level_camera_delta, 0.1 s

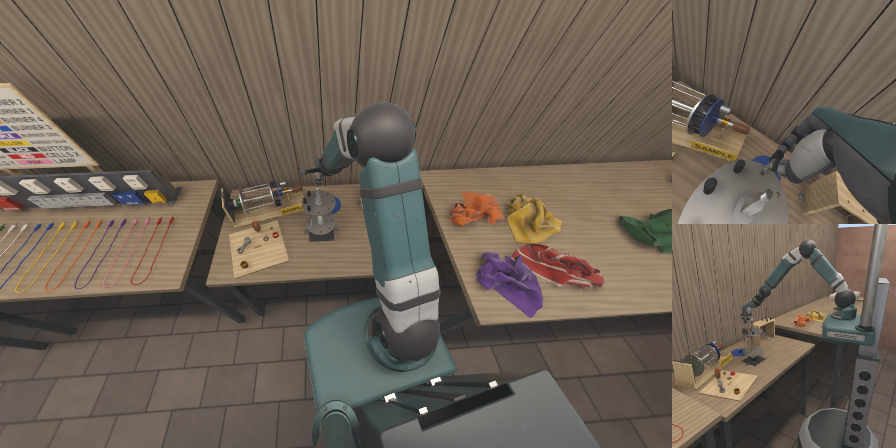R -72 642 670, -21 98 4, -5 -5 100, 1, tips 16 36 124, 16 59 125, 7 45 63. Camera 926, 0 82 58, 100 0 0

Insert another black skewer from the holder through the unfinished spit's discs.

R501512500500500500499t501511496i502490497m500500500
